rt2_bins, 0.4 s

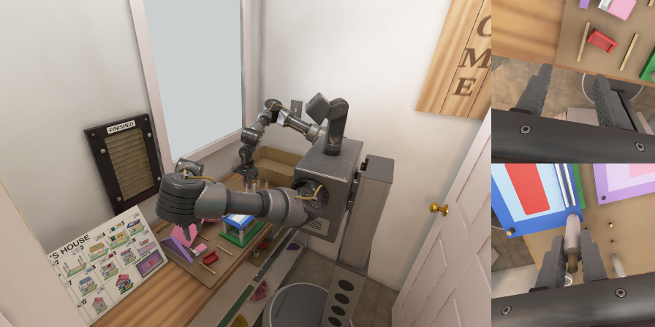R 454 -62 212, 0 0 -100, 99 -11 0, 17. L 448 369 242, 0 -1 -100, -11 -99 1, 46. Base. Camera -81 851 924, 45 -75 -48, -86 -51 -1

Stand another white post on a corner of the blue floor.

0 128 128 122 128 128 128 236 128 128 128 128 128 128 148 128 128 128
